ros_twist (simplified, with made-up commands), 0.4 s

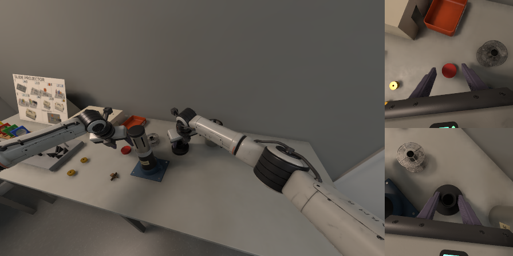R 603 129 38, 33 22 -92, 55 -83 0, 54. L 548 413 52, 39 13 -91, 33 -94 0, 74. Base. Head 7 41. Camera 154 10 553, 75 9 -66, 12 -99 0

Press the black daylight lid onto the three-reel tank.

right_twist: {linear: {x: 0.002, y: -0.006, z: 0.013}, angular: {x: 0.00, y: 0.00, z: 0.00}}
right_gripper: {position: 0.034}
left_twist: {linear: {x: 0.000, y: 0.001, z: -0.011}, angular: {x: 0.00, y: 0.00, z: 0.00}}
left_gripper: {position: 0.074}
cmd_vel: {linear: {x: 0.000, y: 0.000}, angular: {z: 0.000}}
head: {pan: 0.00, tilt: 0.00}
